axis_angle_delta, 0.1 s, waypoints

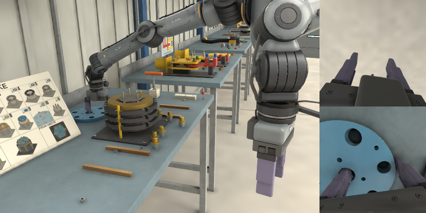R 198 -856 16, 1 0 -100, -46 89 0, 94. L 600 130 201, 0 0 -100, -100 -9 0, 64. Base. Camera 1121 293 523, -73 -60 -32, -62 78 -3

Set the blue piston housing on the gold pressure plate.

right position: 0.0 0.0 0.0; gripper: 7.7
left position: 0.0 0.0 0.0; rotation: -0.91 -0.17 -0.39 0.4
base: 0.0 0.1 0.0
